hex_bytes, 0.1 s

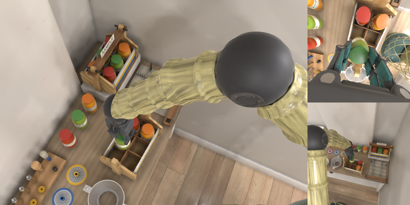R -78 1007 355, -1 100 0, 88 1 -47, 45. Camera 2003, 3 90 43, 100 -4 0

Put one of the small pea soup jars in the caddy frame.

8638C8840800800801B00
